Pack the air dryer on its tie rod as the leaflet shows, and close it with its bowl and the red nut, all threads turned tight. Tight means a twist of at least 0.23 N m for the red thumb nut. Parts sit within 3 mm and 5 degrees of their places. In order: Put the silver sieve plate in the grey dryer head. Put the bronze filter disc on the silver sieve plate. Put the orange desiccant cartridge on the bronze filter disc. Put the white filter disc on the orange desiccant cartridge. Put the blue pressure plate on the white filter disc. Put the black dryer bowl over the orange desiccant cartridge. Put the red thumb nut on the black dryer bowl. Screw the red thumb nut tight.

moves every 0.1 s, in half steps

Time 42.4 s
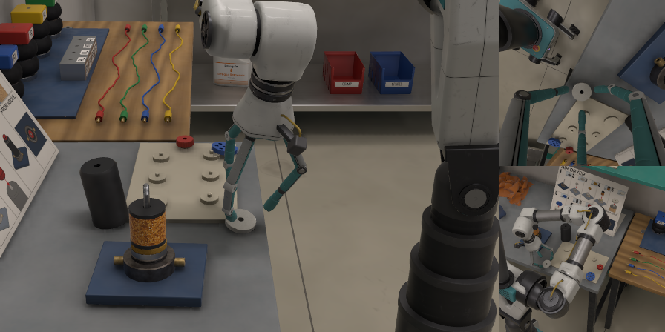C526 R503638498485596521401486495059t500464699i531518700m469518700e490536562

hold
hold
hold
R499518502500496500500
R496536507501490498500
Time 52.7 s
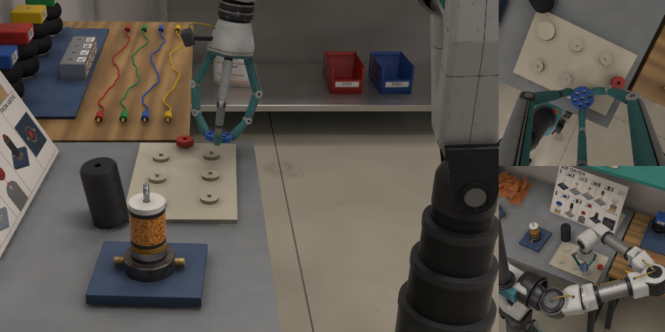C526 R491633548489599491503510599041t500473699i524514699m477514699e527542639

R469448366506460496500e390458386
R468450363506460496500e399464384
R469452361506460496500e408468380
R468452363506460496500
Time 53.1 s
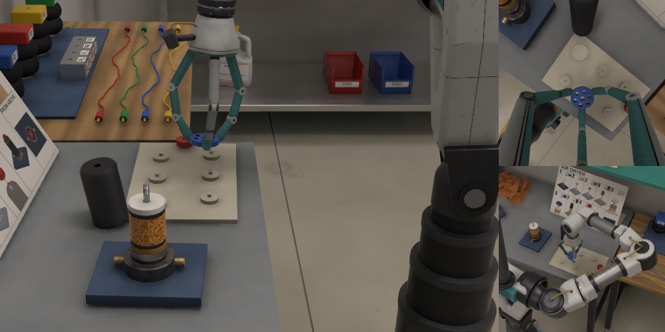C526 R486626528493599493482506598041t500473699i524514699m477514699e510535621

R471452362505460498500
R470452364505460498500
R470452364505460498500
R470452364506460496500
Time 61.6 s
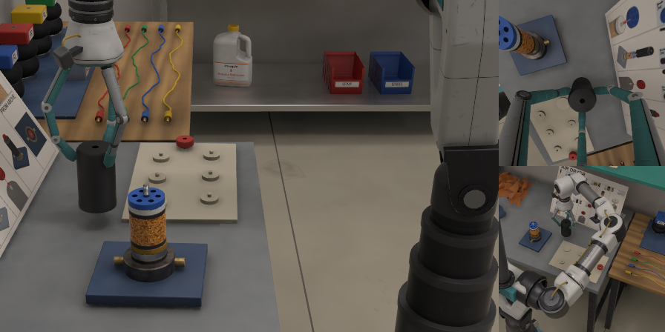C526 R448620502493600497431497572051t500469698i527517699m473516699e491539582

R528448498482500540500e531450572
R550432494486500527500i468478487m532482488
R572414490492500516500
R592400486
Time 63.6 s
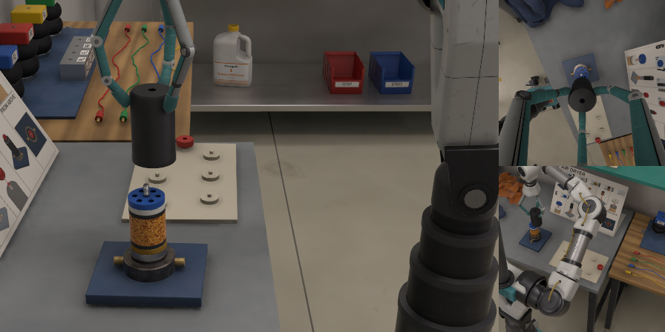C526 R473587473499600499430500572051t500469698i528517699m473517698e496518560

R502504496
hold
hold
hold
R498504481502500501500
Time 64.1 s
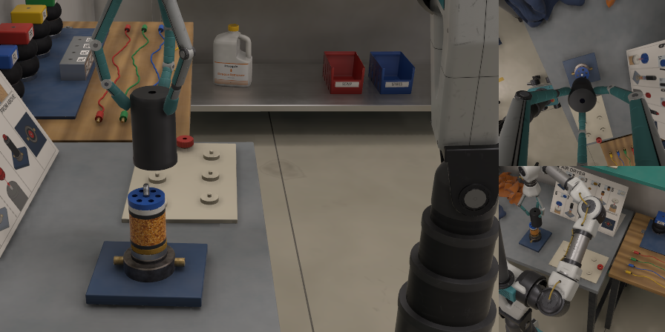C526 R473587473500600500431500572051t500469698i528517699m473517698e496519559

R493510465
R490520453501500503500
R489528450501500503500
R494534463t500524494i467477487m531481489
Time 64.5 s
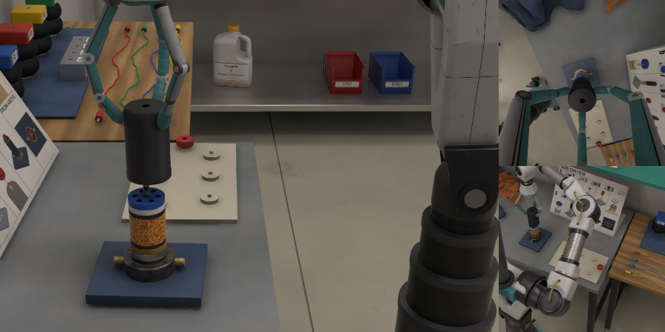C526 R472590466499600500431499572051t500469698i528517699m473517699e496521553

R497538479
R500536491
R502534496
R501538498e495514502
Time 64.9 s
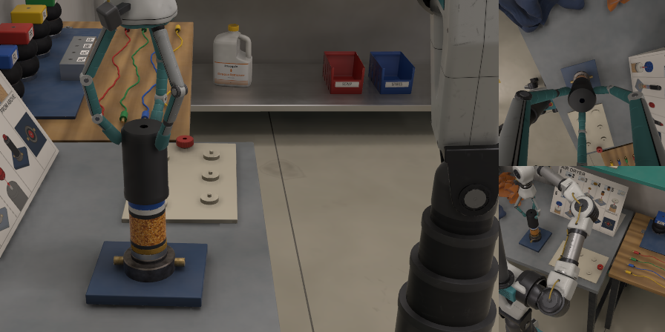C526 R471596465499600500431499572051t500468698i528516699m473516699e495524551

R501548498
R503564499
R503574499
R503580499
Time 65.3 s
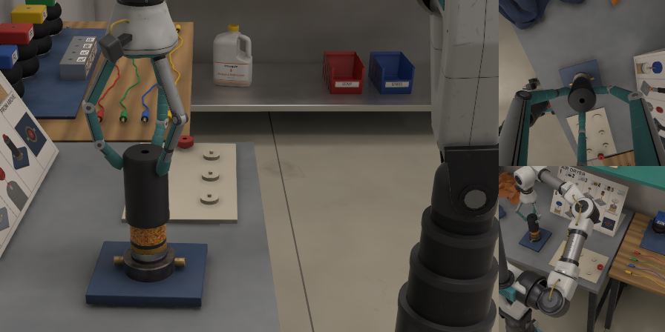C526 R471606465499600500431499572051t500468698i528516699m473516699e493527551

R501576498
R503566499
R503550499
R503538499
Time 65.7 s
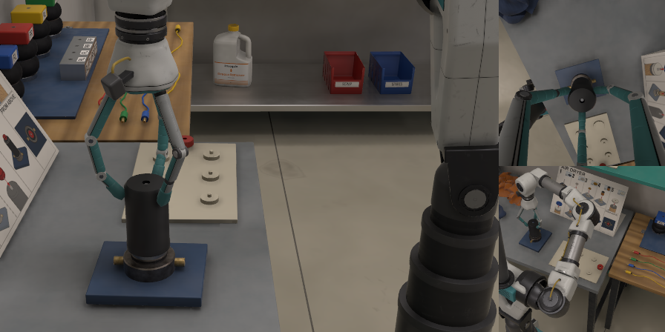C526 R471616465499600500431499572051t500468698i528516699m473516699e492532551

R503530499
hold
hold
hold
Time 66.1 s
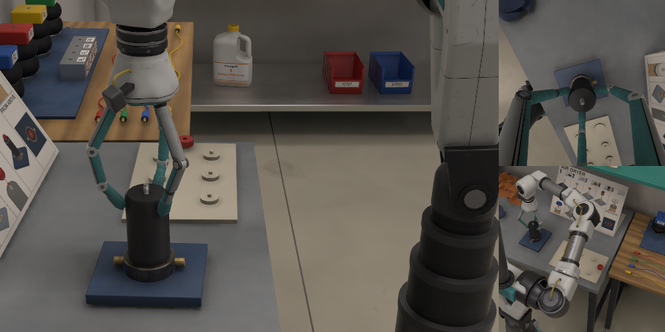C526 R471619465499600500431499572051t500468698i528516699m473516699e491534551

R503502499
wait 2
R501500498t500512497i483488495m516490496
R501496498t500499500i500500501m500500501
R501480498i501500500m499500500
R502460501502498501500t500499500i501501500m499501500
R503438517500492500500t500499500i501501499m499501499
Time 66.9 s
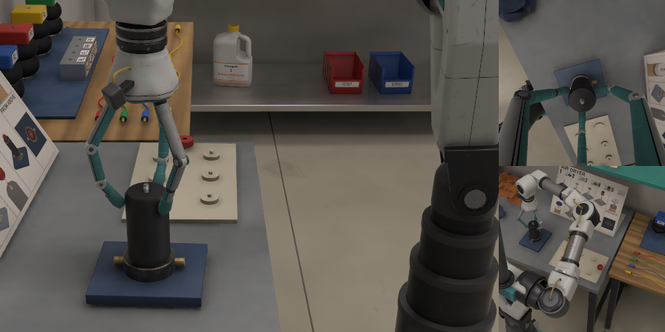C526 R471617465499600500430499572055t500466698i530517699m471517699e491534551

R504430540500484500500t500498500i502501500m498501500
R507454575500480500500t500493500i506503500m494503500
R508488605501478498500t500500502i499499501m501499501e501486604
R508516625501478498500t500504501i496498500e500502623
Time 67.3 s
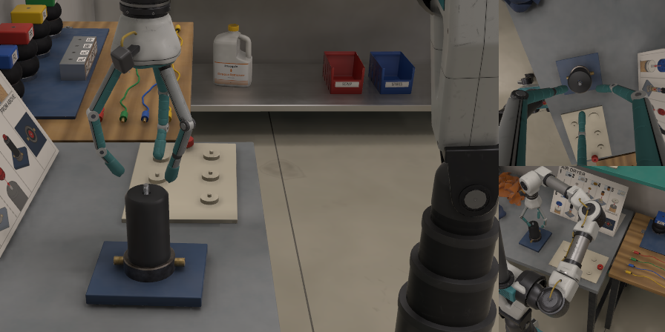C526 R471609474499600500424499566064t500461699i534519699m468519699e492529560

R507530636501478498500t500510500i491495500e506512631
R508534639501478498500t500505500i496498500m504497500e509520632
R508538639501478498500t500500501i499500500m501499500e516522632
R508538639501478498500t500506499i492495498m510494498
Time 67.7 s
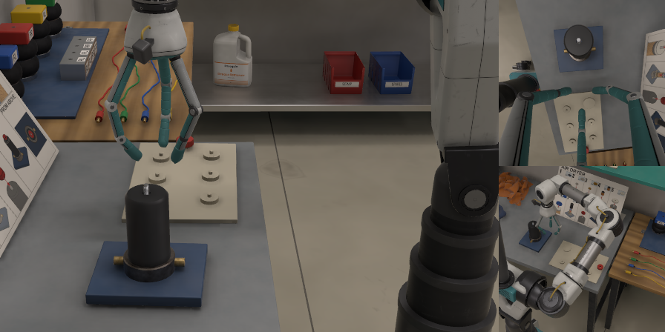C526 R472614495499600500417499556049t500469700i527516699m473516700e493531581

R508538639501478498500t500502500i498499500m502499500
R509538637503478499500t500506499i494496499m507496499
R509538637503480499500t500498501i503502501m497502501
R509538637503480499500
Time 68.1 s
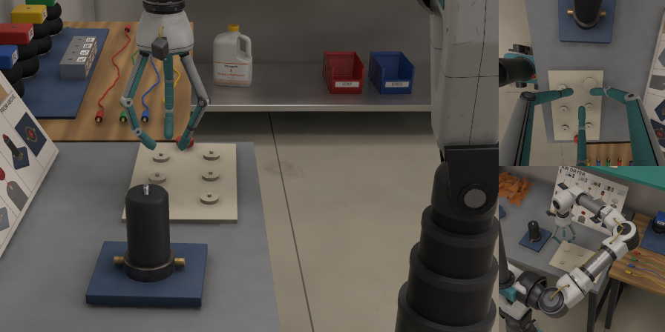C526 R473620516500600500411500546038t500474699i522512699m479512699e498535600

R507538638501480498500e557530618
R507536638501478498500e565526616
R507536638501478498500
R509536637503478499500
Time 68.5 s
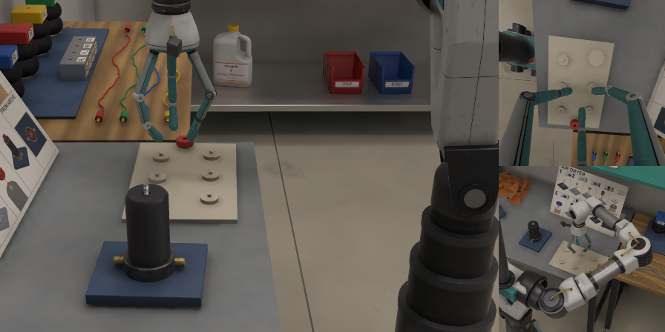C526 R474626537500600500407500536045t500471700i525514699m475514699e507539618

R510536635503478499500
R509536632503480499500
R508532623501480498500
R506526599500484500500e568520566
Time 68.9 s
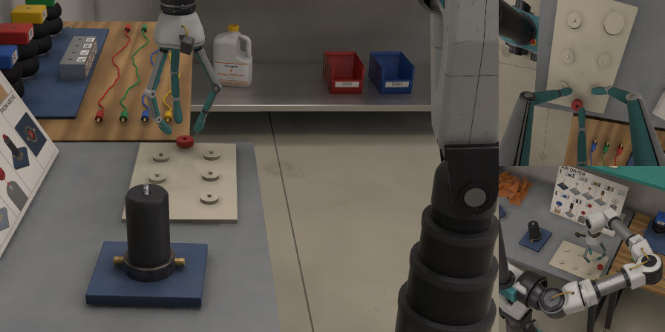C526 R475632558501600500403501526045t500471700i525514699m475514699e519544633

R505518574500488500500
R503510542
hold
R502500505
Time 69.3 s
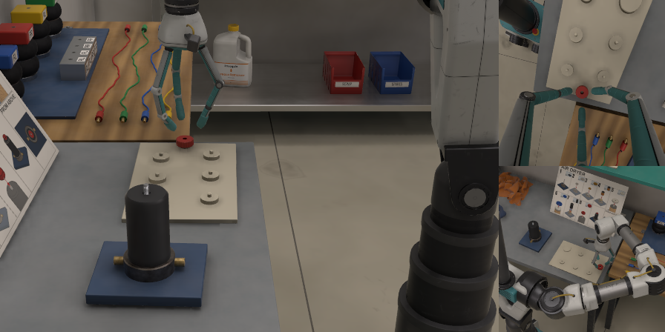C526 R475635567501600500402501521045t500471700i525514699m475514699e525545638

hold
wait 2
R502510496502500501500
R502522496
R502536496
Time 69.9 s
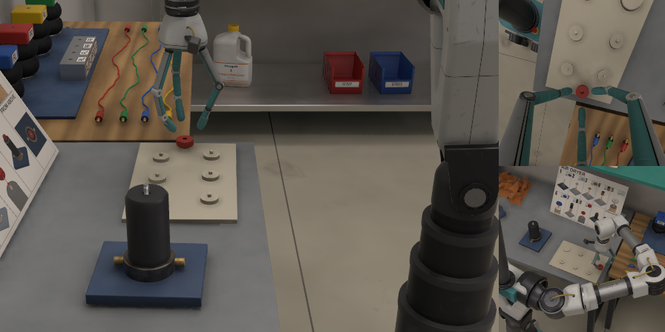C526 R475636567501600501402500521045t500471700i525514699m475514699e525546638

R501544498501500503500
R501542498
R501534498t500504500i498499500m502499500
R501522498t500509500i493496500m507496500
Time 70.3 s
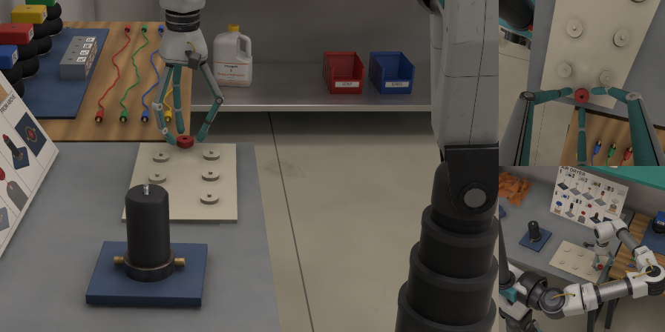C526 R475642567500600501402499521044t500472700i525514699m475514699e524549638

R503514499t500513500i490494500m510494500
Rt500506500i490494500m510494500
Rt500501499i501500500m504497500
Rt500506498i495497498m505497498
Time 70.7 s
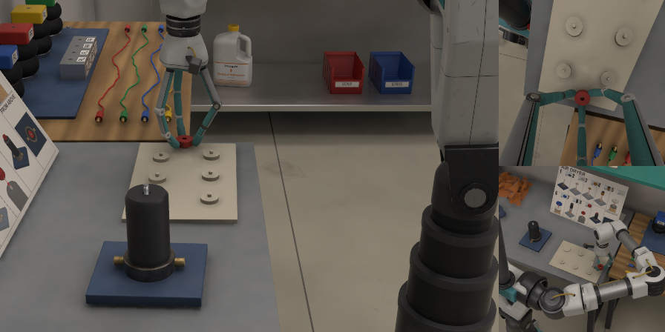C526 R475644567499600501402499521028t500480700i518511700m483510700e524550638

Rt500513496i487492495m512493495
Rt500519494i478488492m519489492
Ri478487492m520488492
R502496496t500515495i481489493m517489493
R502478496500498500500t500514496
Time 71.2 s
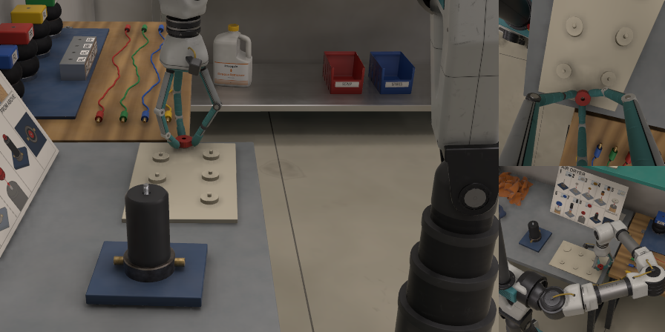C526 R475644567499600501402499521025t500482699i518511699m484510699e524550638

R501456494500496500500
R500428482500484500500i482488493
R498412463500474500500e491460487
R496416428500464500500
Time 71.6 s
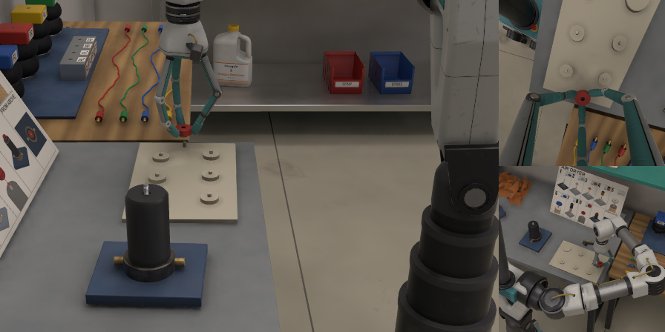C526 R475636566499600501401499515025t500482699i518511699m484510699e524547637

R492432395501460498500
R491448372501460498500
R489456362501460498500
R489458358500460500500e424474403
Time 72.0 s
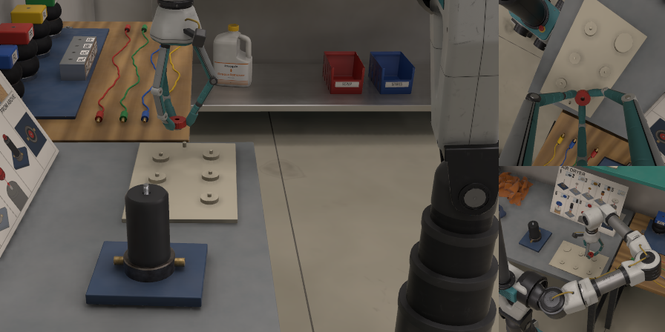C526 R473627549500600501400500494025t500482699i518511699m484510699e513541626

R490460356499458502500
R490460356499458502500
R490462356500458500500
R491460359498458499500
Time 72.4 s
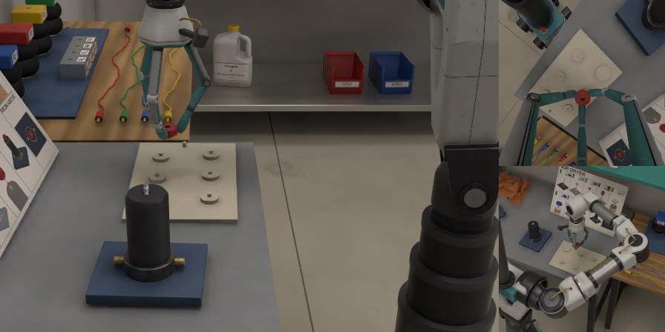C526 R471621528499600501404500473025t500482699i518511699m484510699e502538610

R491462359498458499500e448488382
R491460359498460499500e455488381
R492460357500460500500e460488375
R490460356499460502500e467488374
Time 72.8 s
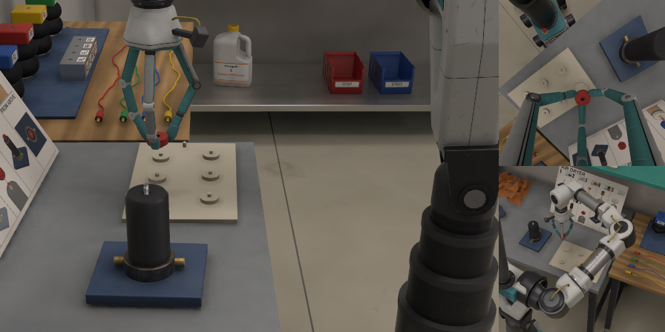C526 R469616507500600501412501453025t500482699i518511699m484510699e494535591

R490460356499458502500
R491462359499458502500
R490462360499458502500
R490464365500460500500
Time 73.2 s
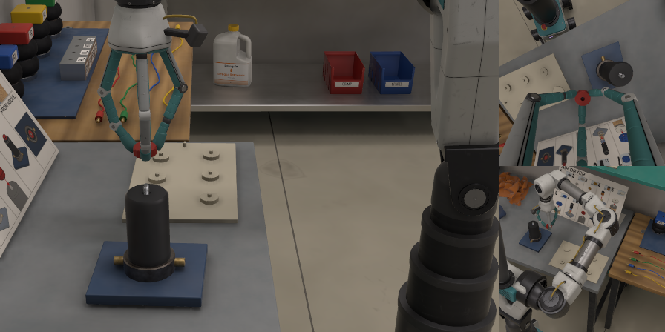C526 R468610485500600501424501435025t500482699i518511699m484510699e491534571

R493464373498464499500
R494470396498470499500
R497478422499478502500
R499486453
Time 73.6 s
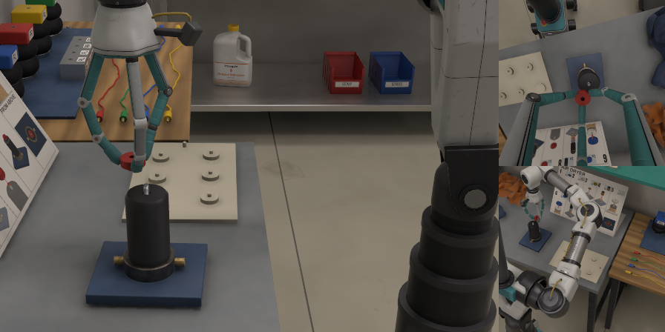C526 R466606468501600501437501423025t500482699i518511699m484510699e491534554

Rt500514496i481488493m518490493
R501496489
hold
hold
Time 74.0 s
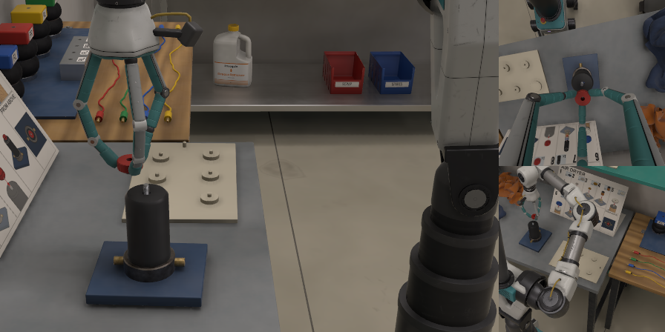C526 R466605465500600501439500421025t500482699i518510699m484510699e491534551

hold
R516502499498500499500
R530508499
R534512499496500498500
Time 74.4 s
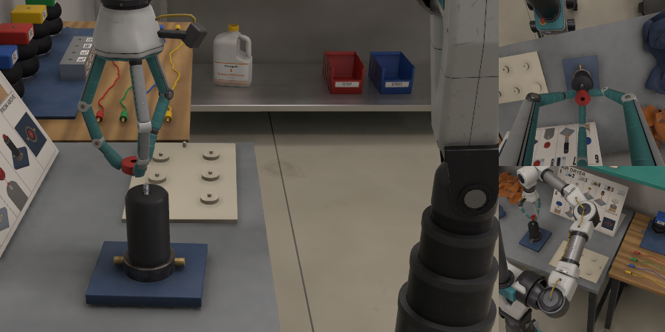C526 R468606465500600500439500421025t500482699i518510699m484510699e491534551

R528516498
R519516498
R510518498
R505516498
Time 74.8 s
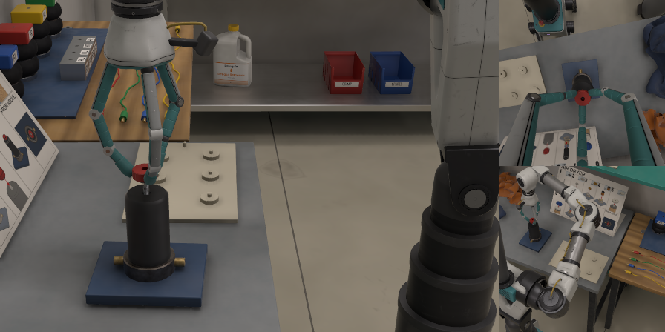C526 R471608465500600499439499421025t500482699i518510699m484510699e491535553

R503516499
R503516499
R503516499
hold
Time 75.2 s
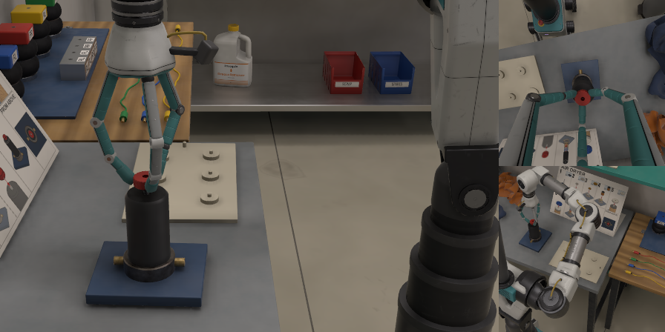C526 R471611465501600499439499421025t500482699i518510699m484510699e490537553

hold
Rt501513496i480489492m517489493
Rt501514496i478487491m519487492
Rt501515496i477487491m520487492
hold
R501502498500506500500t501515495i478487491e501496498
R501502498500544500500
R504502497501588498500
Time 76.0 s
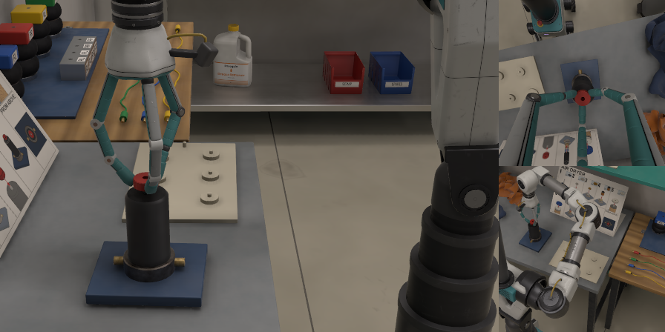C526 R471611465500600499435499424025t500482699i518510699m484510699e490536553

R504502497501624498500
R504502497501642498500
R504502497501650498500
R504502496501652498500e507476495
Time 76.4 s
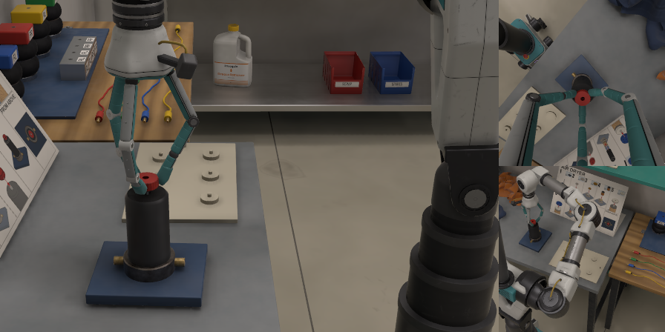C526 R471611465500600499402500480025t500482699i518510699m485510699e491534553

R503502495501654498500t501516496i477489491m519487492
R502500496501654498500
R502500496501654498500
R502502496501654498500
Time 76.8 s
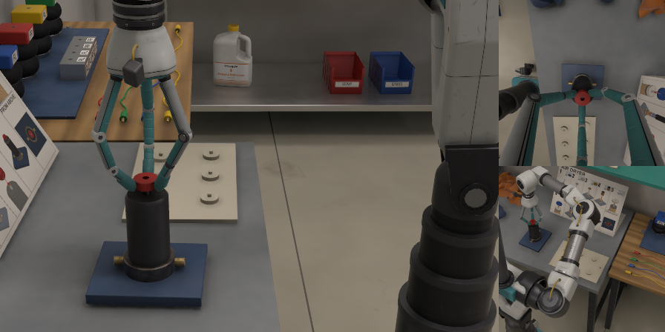C526 R471611465500600499417501556025t500482700i518510699m484509699e492530552

R502502496501654498500e510474494
R502502496501654498500
R502502496501654498500
R501502498501654498500
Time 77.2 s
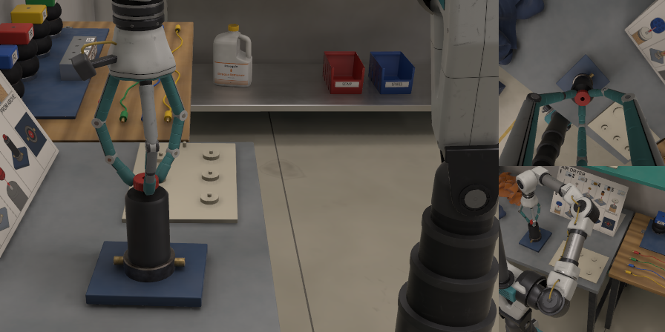C526 R471611464501600499482501598025t500482700i517510699m484510699e494526551

R501502498501654498500e514468489
R501500498501654498500
R501502498501656498500
R501502498501656498500
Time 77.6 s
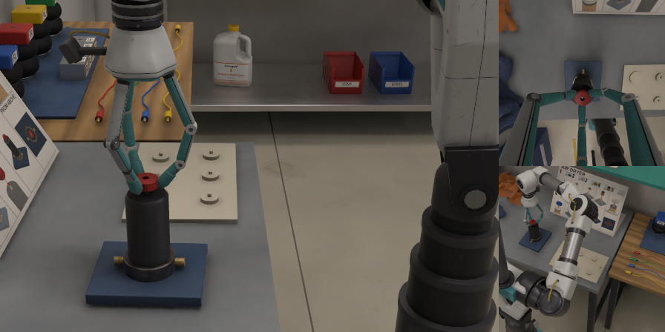C526 R471611464501600499558501582025t500482700i517510699m484509699e496521549

R501502498501654498500
R501502498501654498500
R503502499501654498500e522464480
R503502499501654498500
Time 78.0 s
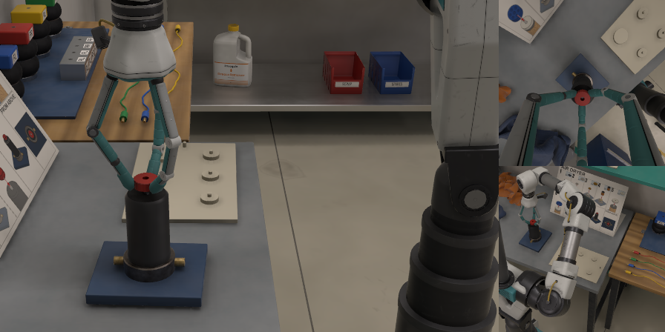C526 R471612464500600499599500515025t500482700i517510699m484509699e499515547

R503500499501654498500
R503500499501654498500e515478483
R503500499499654497500e508488488
R503502499499654497500e503496495
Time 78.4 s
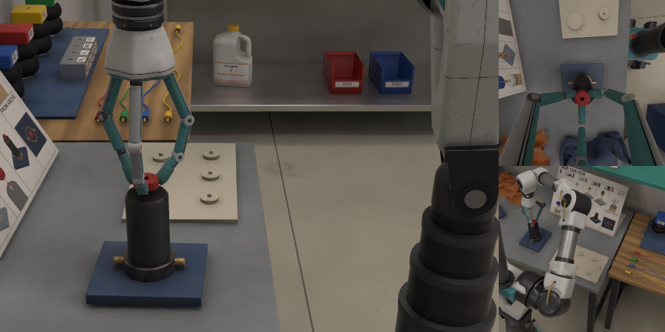C526 R471611465500600499580500440025t500482700i517510699m484509699e502510545

R504502497499654497500
R504502497499646497500t501512496i483490494m515491494
R504500497501614498500t500504499i494497498m505497498
R504498497501576498500t500499500i501500500m499500500
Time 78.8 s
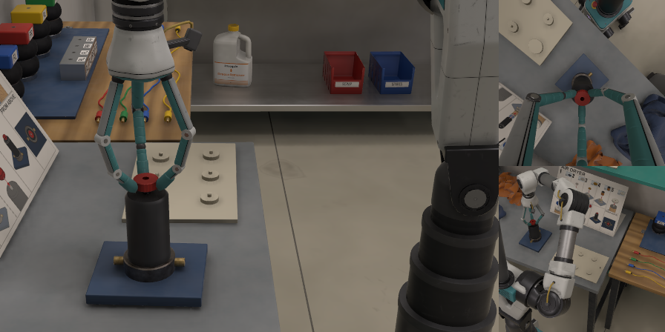C526 R471612465500600499517499401026t500481700i518510699m483510699e504508543

R504498497501540498500t500499500i501501500m499501500
Rt500499500i501501500m499501500
Rt500498500i502502500m498501500
Rt500494500i505503500m495502500
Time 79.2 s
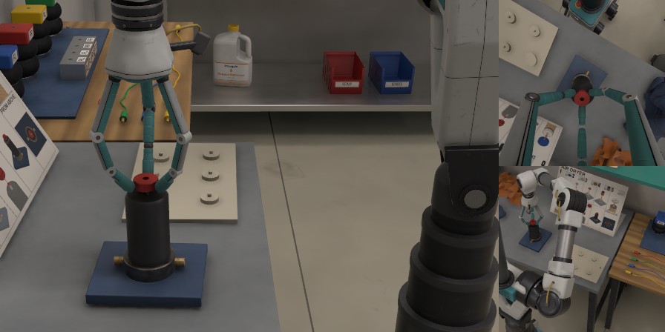C526 R471612465501600499500499400031t500479700i520511699m481511699e505507542

Rt500492499m495503500
Rt500495499i502501500
R501500498500494500500t500499500m499501500
R501500498499456502500
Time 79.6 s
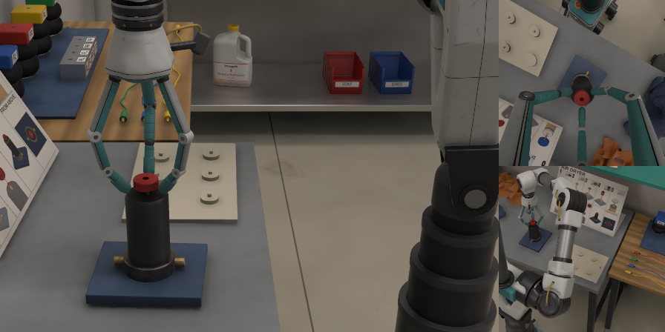C526 R471612465501600499500499400042t500472699i524514699m477514699e505507542

R501500498499410502500
R503500499501372503500
R504500497502354501500
R504502497502348501500
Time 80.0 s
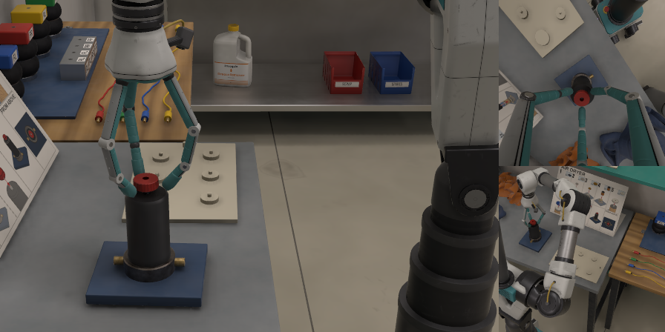C526 R471612465500600499551499414042t500472700i523513699m477514699e502511545

R502500496502344501500
R501500498502344501500
R501500498502342501500
R501500498502342501500
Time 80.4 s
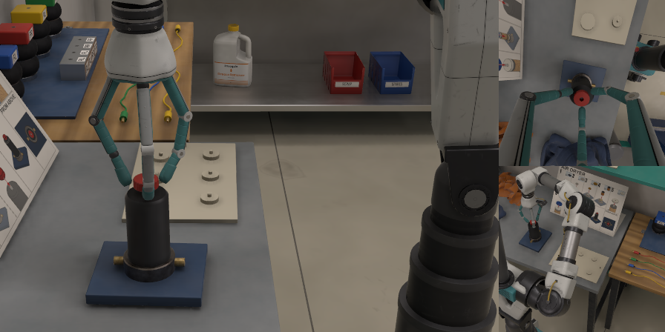C526 R471612465500600500597500478042t500472700i523513699m477514699e498517547

R501500498500342500500
R500498500500344500500e484534514
R503498499500344500500
R503498499500344500500
